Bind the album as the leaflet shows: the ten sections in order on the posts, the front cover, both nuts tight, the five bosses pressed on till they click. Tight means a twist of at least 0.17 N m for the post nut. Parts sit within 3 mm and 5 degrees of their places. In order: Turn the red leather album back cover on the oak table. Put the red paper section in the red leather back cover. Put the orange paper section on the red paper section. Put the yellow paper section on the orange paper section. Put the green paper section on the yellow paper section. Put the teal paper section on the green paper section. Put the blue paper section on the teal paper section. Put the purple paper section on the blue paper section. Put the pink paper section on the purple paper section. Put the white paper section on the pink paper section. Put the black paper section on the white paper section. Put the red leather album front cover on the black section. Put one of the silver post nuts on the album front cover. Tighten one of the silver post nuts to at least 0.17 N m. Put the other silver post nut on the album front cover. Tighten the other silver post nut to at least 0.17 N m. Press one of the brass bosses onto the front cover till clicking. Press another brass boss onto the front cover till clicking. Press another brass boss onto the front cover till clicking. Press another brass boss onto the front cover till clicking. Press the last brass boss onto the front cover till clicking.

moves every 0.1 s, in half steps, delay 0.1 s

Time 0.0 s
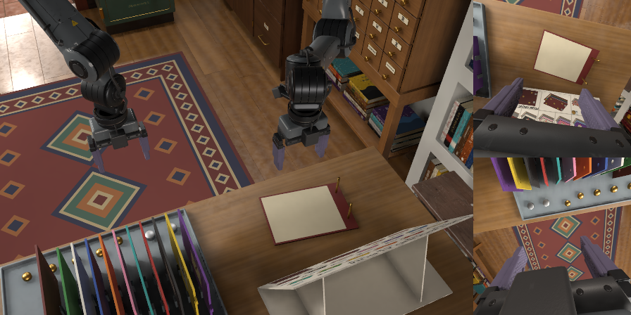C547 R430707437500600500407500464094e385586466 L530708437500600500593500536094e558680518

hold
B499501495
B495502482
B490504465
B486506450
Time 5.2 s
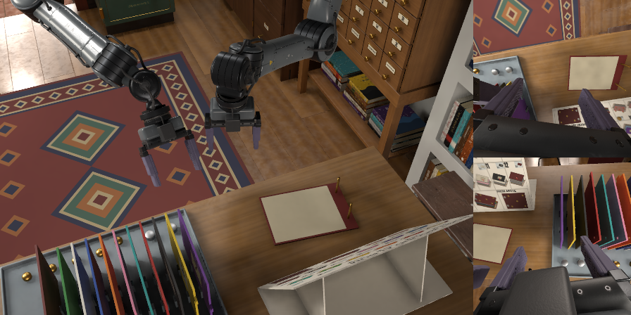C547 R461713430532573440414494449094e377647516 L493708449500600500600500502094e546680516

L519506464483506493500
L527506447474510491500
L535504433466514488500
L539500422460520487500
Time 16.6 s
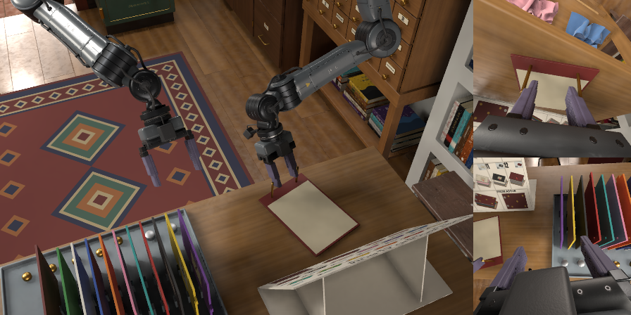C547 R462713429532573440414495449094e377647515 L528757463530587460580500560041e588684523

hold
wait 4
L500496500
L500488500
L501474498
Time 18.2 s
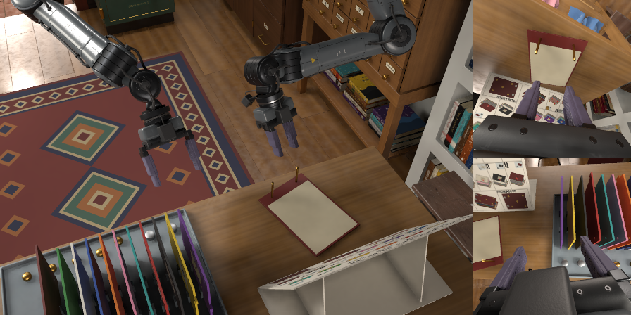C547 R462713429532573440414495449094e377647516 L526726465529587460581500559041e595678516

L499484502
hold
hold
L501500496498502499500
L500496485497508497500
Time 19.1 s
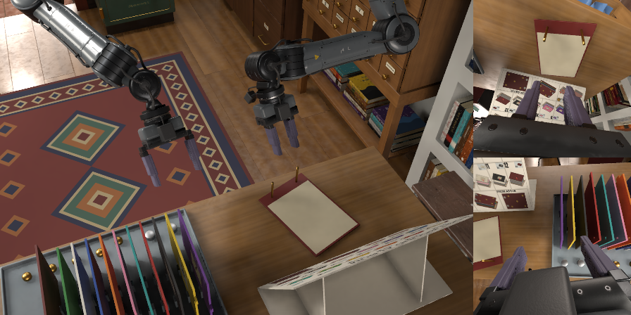C547 R461713429532573440414495449094e377647515 L526722454526583450591498542041e596675513

L491456377483574472500
L492450373483584466500
L492444379484590460500
L494442388485592456500
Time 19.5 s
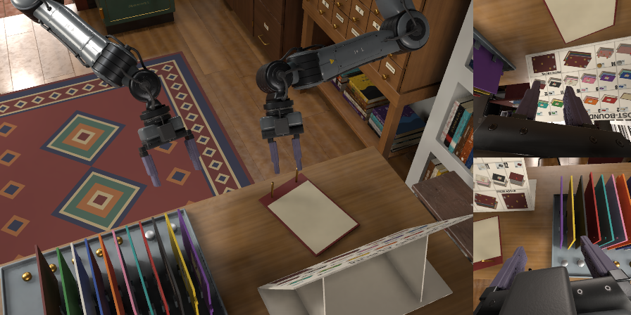C547 R462713429532573440414494449094e377647516 L524712428508571430596477488041e601669507

L496442403486594453500
L501442421486592453500
L509446440487590457500e530450473
L514450458490584460500e526458482
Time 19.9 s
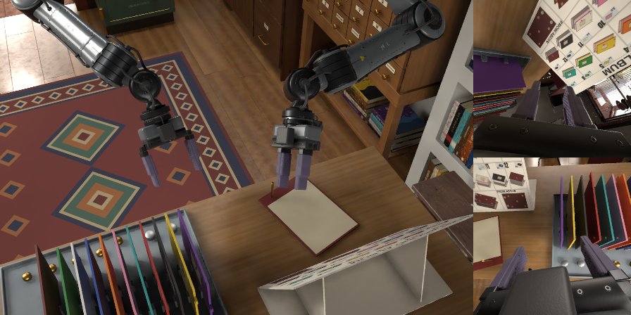C547 R461713429532573440414494449094e377647516 L523701410485565426561447441041e605661502

L517456478491576464500e521462483
L520458489494566471500e519464485
L521464498496556478500e516470488
L518470503498544485500e513476491
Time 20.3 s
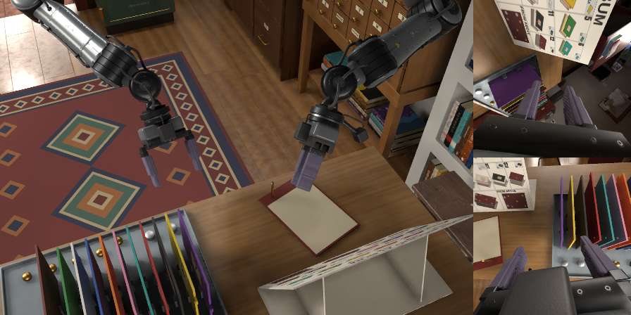C547 R462713429532573440414495449094e377647516 L528690403461568439499433426041e611651497

L513478506498532491500e510482494
L509486505499518496500e507488498
hold
L500498500500502500500
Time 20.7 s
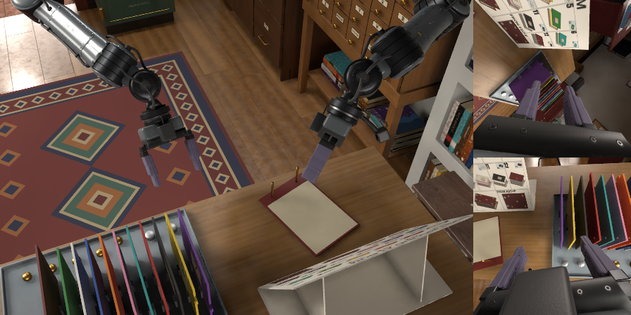C547 R462713429532573440414494449094e377647516 L530685404453570447480433429041e612648497

hold
L500500500
R502500501500500500460
R514502508502498501460
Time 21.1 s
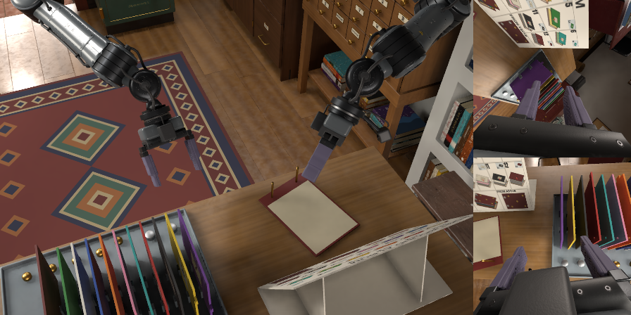C547 R462713429532573440414494449094e377647516 L530685404453570447479433429041e612648496

R533506517506496502460
R558508531509492505500
R581508544513488506460
R591506553512484508460e550524456
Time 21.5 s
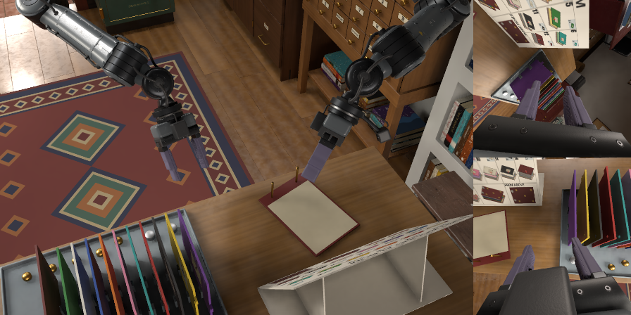C547 R471714435533577445417495444058e380650513 L530685404453570447479433429041e612648497

R593502555510484509468e555522453
R589494554507482512500e564522451
R586486555504480514500e570520451
R571486545503484511500e562514457
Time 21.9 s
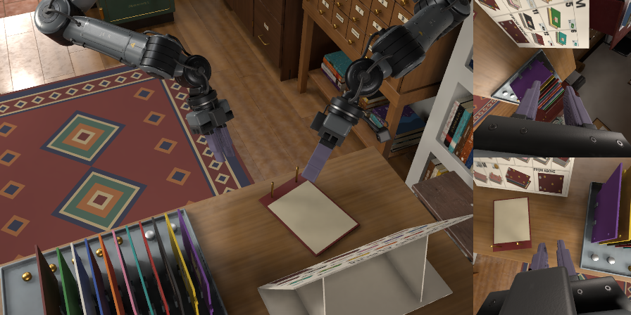C547 R493713448533583455427492432019e396656500 L530685404453570447479433429041e612648497

R548488530500488508500
R524494517500494506500
hold
hold
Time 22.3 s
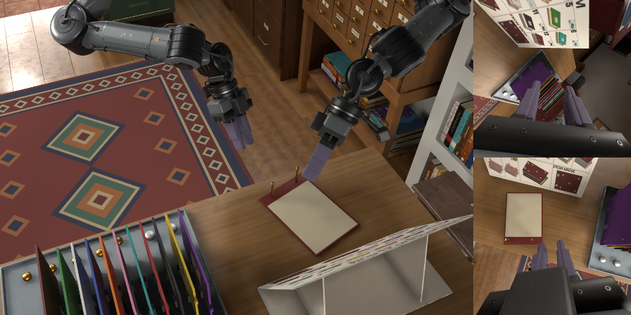C547 R500712452531585457431489429019e403657496 L530685404453570447479433429041e612648496

hold
R484502489499502498500
R463504477495506495500
R436506463494512492500
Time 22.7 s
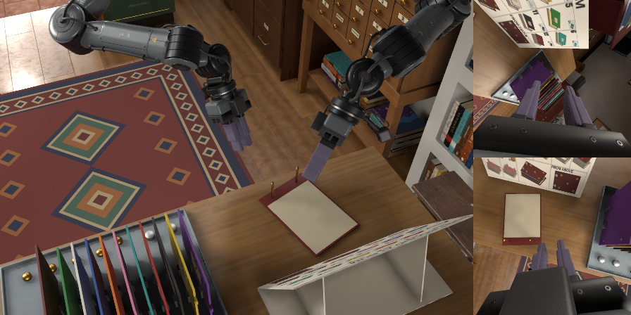C547 R498712451532584456430489430019e402657497 L530685404453570447479433429041e612648497

R418508450493516490500
R408508443491516489500
R406508442491518489500
R406510442491518487500e446472545
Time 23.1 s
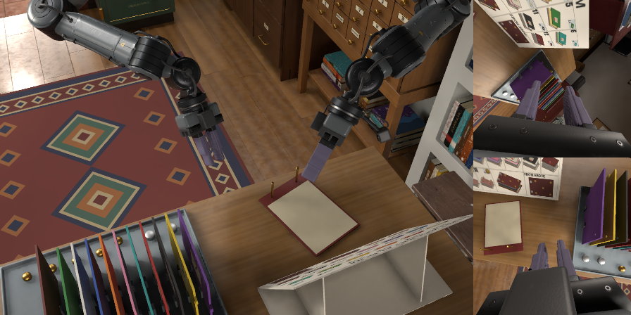C547 R479714440532579448421491439019e388653507 L530685404453570447479433429041e612648497

R407512445489516487500e456472539
R411516448491516489500
R420522453493516490500
R426526454493516490500
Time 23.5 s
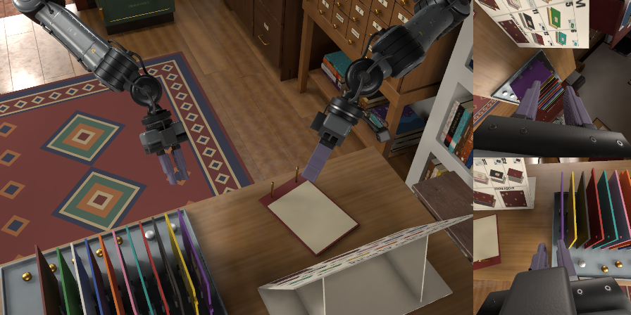C547 R460717428531573439414495450019e378648515 L530685405453570447479433429041e612648497

R427528457492514492500
R427530457492514492500
R432530460492512492500
R448522469493510494500
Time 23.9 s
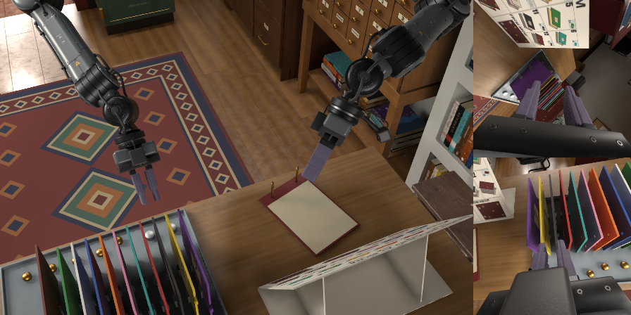C547 R442724417529566431408499460019e376649520 L530685404453570447479433429041e612648497

R464514480497508497500
R482506489499504498500
hold
hold
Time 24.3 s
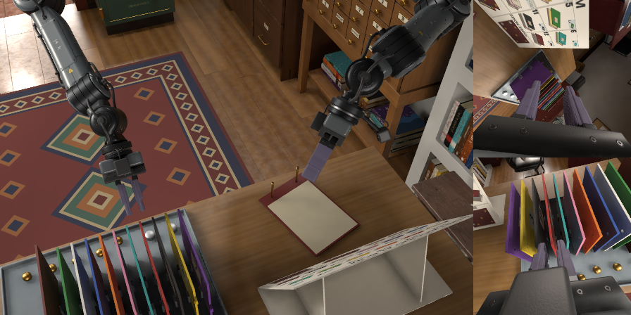C547 R437726414528564429407500464019e376650520 L530685404453570447479433429041e612648497

hold
hold
R503508497
R505516491
R509526484
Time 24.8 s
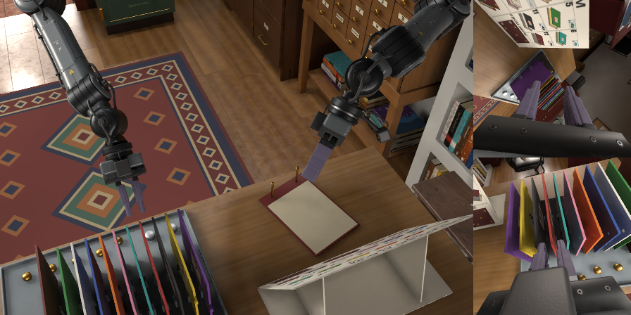C547 R437727414528564429407500464019e377650520 L530685404453570447479433429041e612648497

R511534476e525518476
R516538467
R515536461
R513528468
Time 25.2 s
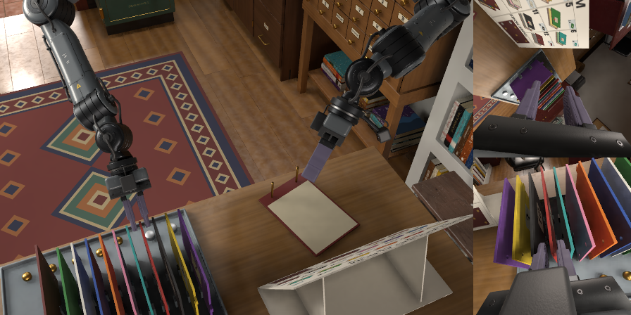C547 R440735408528564429407500464019e382654515 L530685404453570447479433429041e612648497

R508518479
R503510490
hold
hold
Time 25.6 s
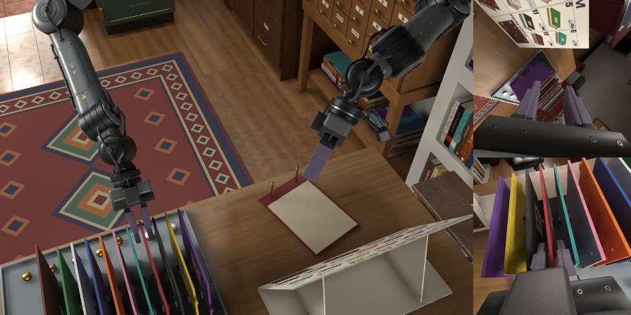C547 R442738404528564429407500464019e388658511 L530685404453570447479433429041e612648497

hold
R499500502500500500481
hold
hold
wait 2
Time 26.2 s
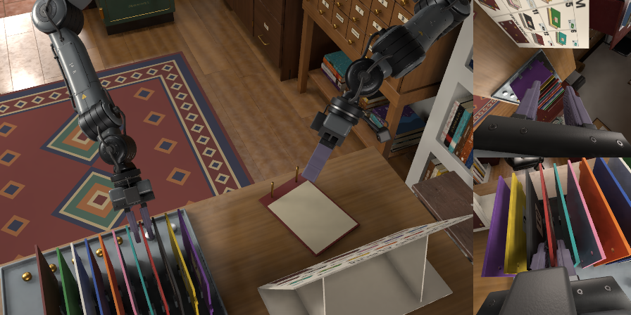C547 R441738404528564429407500464019e388658512 L530685404453570447479433429041e612648497

hold
hold
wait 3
R500494500 L502504501
R500484500 L508510502500498500500
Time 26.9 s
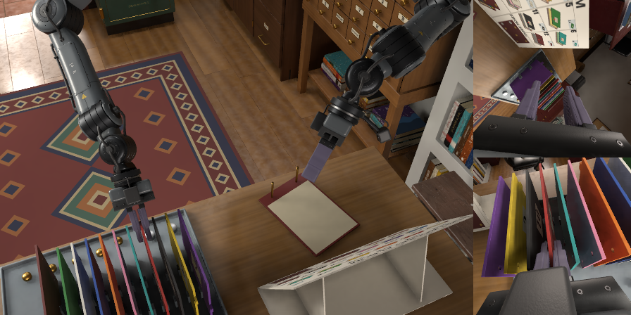C547 R441738404528564429407500464009e388658512 L530685404453570447479433429041e612648497

R501462498 L512514501
R501442498 L512514501500498500500
R499422498 L508510500
R498406499 L504506501501498498500
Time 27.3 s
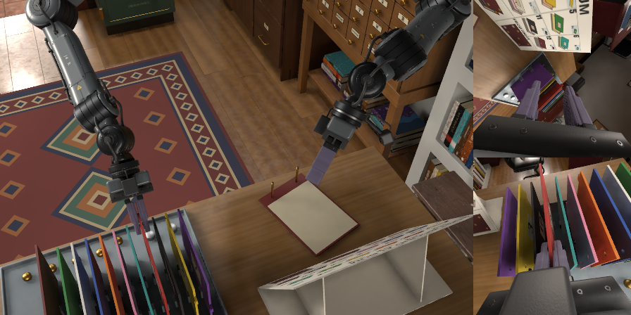C547 R442729404528565429407500464009e384655512 L533688405453570446480433429041e613649498

R499394498e466452503
R501392498e469450500
R506396500498498501500
R518406503496492507500
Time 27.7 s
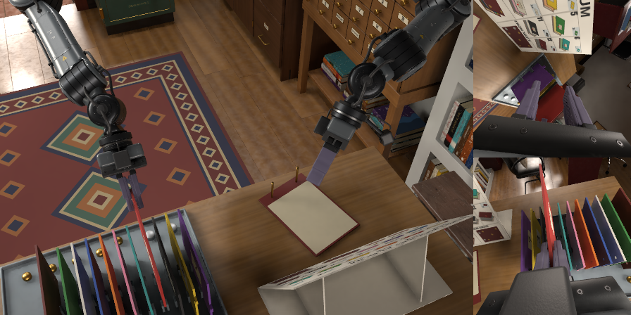C547 R442703404528564429407499463009e376643513 L533689405454571446480433428041e613649498

R537424508494484515500
R561446513489476524500
R578464518485470531500
R584470519486468536500
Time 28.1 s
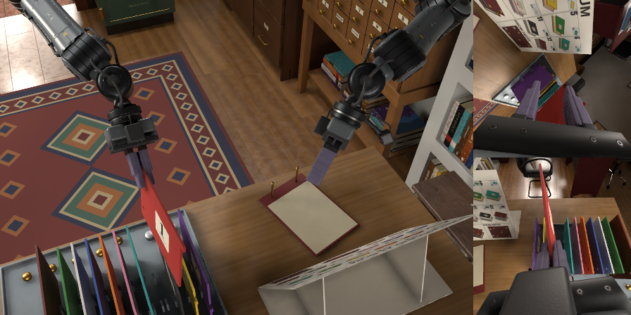C547 R451691406528564429414484451009e376640510 L533689405454571446480433428041e613649498

R584474517486468536500e528496460
R587480516484466535500
R586490518484466535500
R586500520486466534500
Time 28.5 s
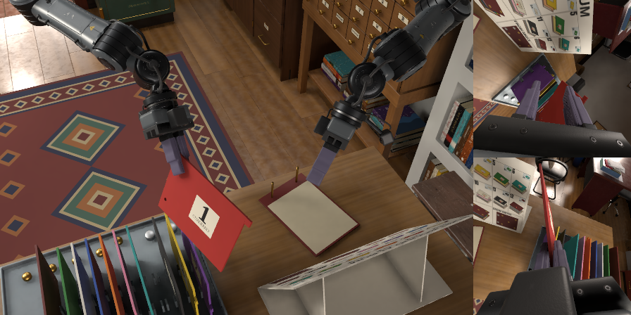C547 R470686410529564429437456436009e383640502 L533689405454571446480433428041e613649498

R586504518486466534500
R585506516486468536500e550502454
R575506515488472530500e547498459 L497504495
R555504511490478520500 L489514487
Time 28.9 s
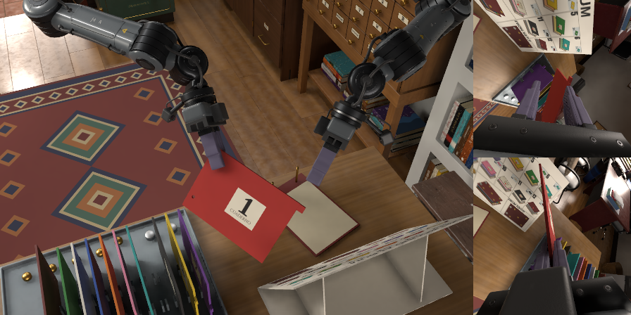C547 R489687414529565429469437429009e393641492 L533689405455571446480433428041e613649498

R531502507494488513500 L479530478
L469544469
L470544467
L476534475
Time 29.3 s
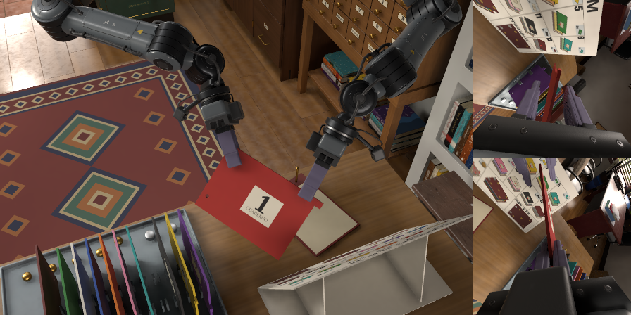C547 R495688415529565429479432429009e399641488 L528696399454571446480433428041e608651496

L488520484
L496508493
R502498501498498499500
hold
